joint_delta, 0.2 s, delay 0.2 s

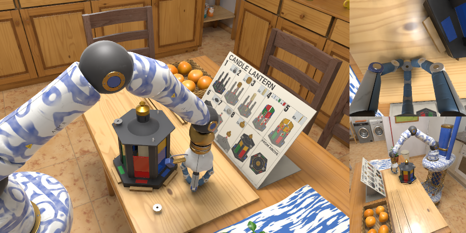R joints 32 49 9 90 -10 45 -47, 519 -220 28, -4 2 -100, 88 47 -3, 19, tips 0 -19 146, 15 8 145, -14 8 145. Torso joints 499. Base. Camera -13 -537 763, 63 48 -61, 62 -78 3

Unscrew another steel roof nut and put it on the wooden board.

R500500500500500500500485t500508496i493495496m507494496
